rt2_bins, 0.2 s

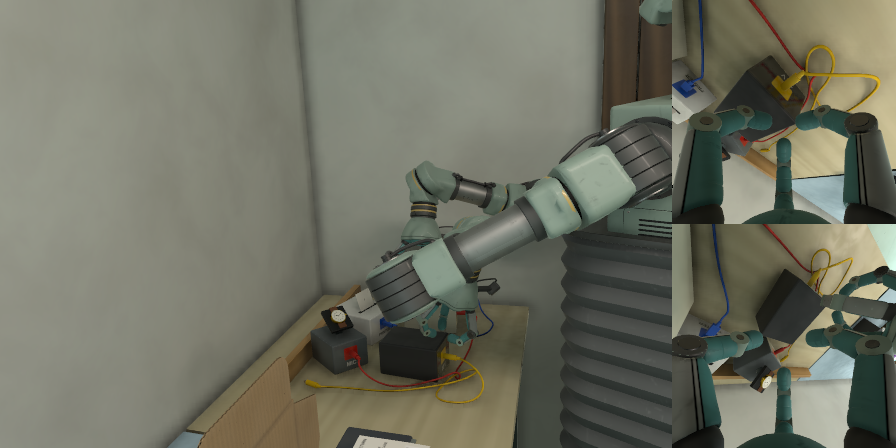R 516 133 173, -15 36 -92, -41 82 39, 53, tips 0 -34 137, 30 17 137, -30 17 137. L 411 193 100, 35 6 -94, -92 -14 -35, 29, tips 0 23 132, 20 -12 133, -19 -11 133. Base. Camera -282 1076 625, 73 -65 -24, -68 -73 -8

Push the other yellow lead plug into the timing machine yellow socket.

0 145 102 138 123 119 155 192 128 128 128 124 126 129 132 126 128 156 160 126 126 136 132 202 128 128 128 128 128 128 128 128 128 128 128 128
